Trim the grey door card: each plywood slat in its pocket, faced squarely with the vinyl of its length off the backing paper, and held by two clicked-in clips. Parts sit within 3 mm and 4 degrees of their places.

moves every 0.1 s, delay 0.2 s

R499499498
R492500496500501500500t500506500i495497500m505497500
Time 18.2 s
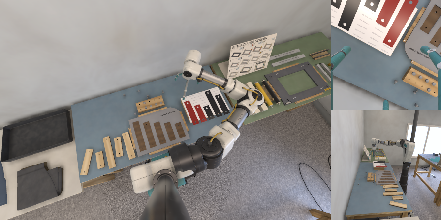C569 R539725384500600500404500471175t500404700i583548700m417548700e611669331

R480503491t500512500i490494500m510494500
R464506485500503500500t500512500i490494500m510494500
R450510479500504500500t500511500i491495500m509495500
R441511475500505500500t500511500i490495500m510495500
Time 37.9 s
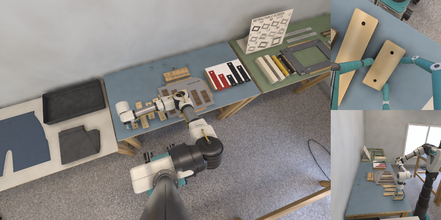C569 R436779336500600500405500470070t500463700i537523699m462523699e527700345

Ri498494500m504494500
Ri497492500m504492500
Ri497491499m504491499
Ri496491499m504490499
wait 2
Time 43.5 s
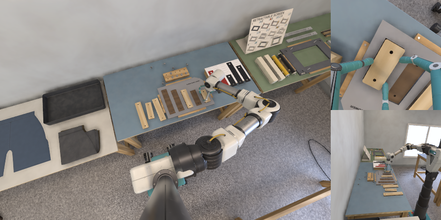C569 R585776392495600501405496468069t500461701i537520700m463520700e624666314

R500500499500500497500
R498500498501500495500
hold
R498500499501500497500
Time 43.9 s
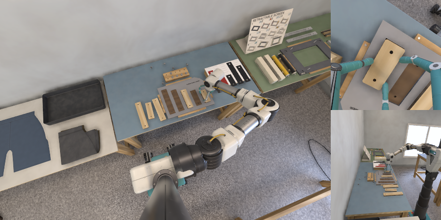C569 R585776392497600500405497468069t500461701i537520700m463520700e623666316

R499499499
hold
hold
hold
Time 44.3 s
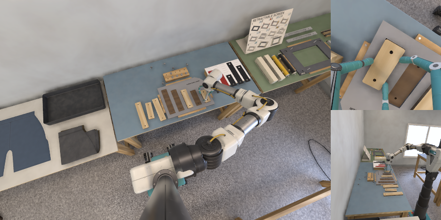C569 R585777392501600500405501468069t500461701i537520700m463520700e623666316

hold
hold
R499497498
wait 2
R499498499
hold
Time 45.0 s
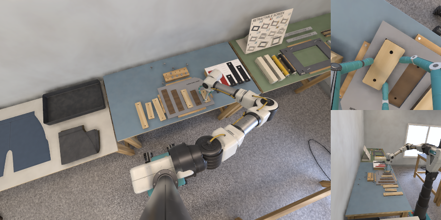C569 R585777392501600500405501468069t500461701i537520700m463520700e623666316

hold
Rt500504500i500501500m500501500
Rt500501500i500500501m500500501
R499497498t500499500i501500500m499500500
R499496498t500498500i502500500m498500500
R499495499t500497499i502500499
R499494499t500497500i503501500m497501500
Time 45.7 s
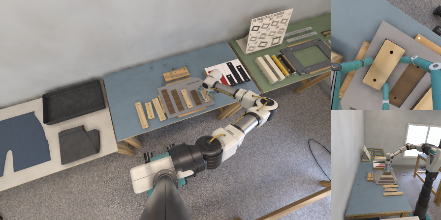C569 R585776392501600500405501468072t500459701i538521700m462521700e623666316

R493486497t500495500
R484478494t500497500i500501500m500501500
R466478488t500499499
R448485482
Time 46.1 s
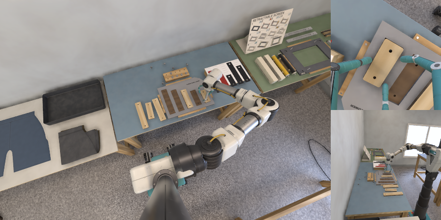C569 R582772391501600501405501469078t500454701i540522700m460522700e623665315

R436493479
R431497478
R430498477e483511520
R430498477500499501500
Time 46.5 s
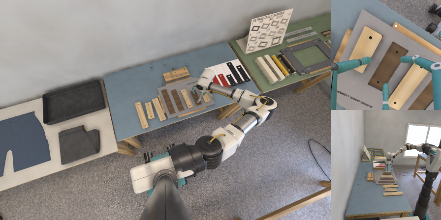C569 R565769386501600501405501468077t500455700i539522700m461522700e621667319

R430498477
R430499476
R430499477
R430499477
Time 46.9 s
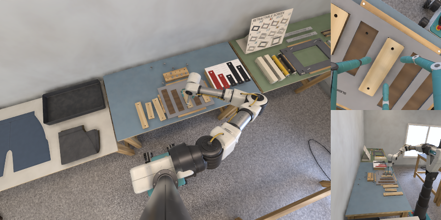C569 R542769379500600501405501468077t500455700i539522700m461522700e613672327

R430499477
R430499476e459517527
R430499476
R430498477500499500500
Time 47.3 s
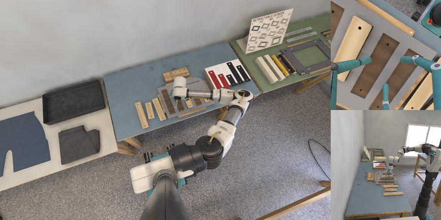C569 R519769372500600500405500468077t500455700i539522700m461522700e601679336

R431499477
R430498478
R430499477
R430498477
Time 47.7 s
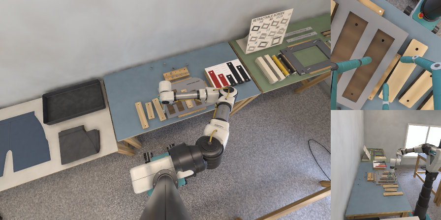C569 R496769365501600500406501467077t500455700i539522700m461522700e584685345

R430499477e441512514
R431499477
R431499477500499501500
R432499477
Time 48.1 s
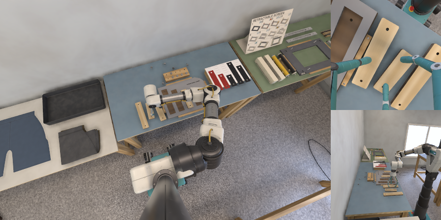C569 R471769357501600500406501467077t500455700i539522700m461522700e564690350

R441502480
R453506484
R471506489
hold
